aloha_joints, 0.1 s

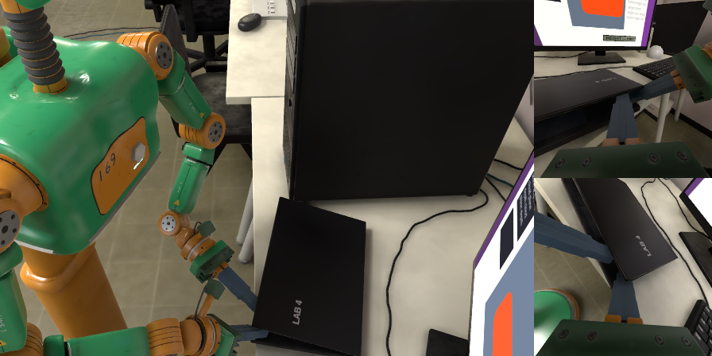R joints -2 20 -41 91 -147 30 -46, 334 9 34, 46 59 -66, 88 -38 28, 0. L joints 14 28 -105 79 -79 -69 -42, 307 48 57, 90 -36 -26, -33 -93 16, 0. Torso joints 847. Camera 484 -392 866, -23 67 -70, 94 34 1
[0.247, 0.489, -1.824, 1.376, -1.374, -1.201, -0.731, 0.00, -0.042, 0.354, -0.716, 1.592, -2.574, 0.515, -0.808, 0.00, 0.847]

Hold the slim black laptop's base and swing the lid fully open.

[0.270, 0.509, -1.836, 1.371, -1.396, -1.173, -0.682, 0.00, -0.027, 0.347, -0.731, 1.545, -2.554, 0.484, -0.826, 0.00, 0.847]
